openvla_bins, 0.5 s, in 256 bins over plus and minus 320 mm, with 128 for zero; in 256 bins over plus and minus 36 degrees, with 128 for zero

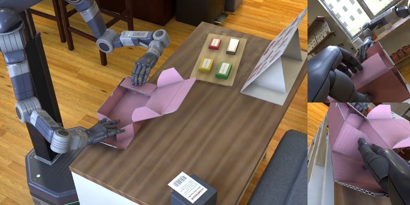R -197 154 1799, 33 49 81, 70 -70 14, 0, tips 56 103 74, 23 140 101, 3 95 124, -30 128 112, -41 123 83. L -70 -88 1929, -24 96 13, 38 -3 93, 55, tips 16 -3 125, 21 -73 125, 4 -75 125, -12 -70 122, -27 -73 109. Base. Camera 1320, -4 -73 -68

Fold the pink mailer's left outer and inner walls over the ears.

128 128 128 128 128 128 0 128 128 128 128 126 129 128 128 128 128 127 128 128 128 128 128 128 128 128 128 128 97 128 127 128 128 129 128 128 129 128 128 129 128 128 129 128 128 128 128
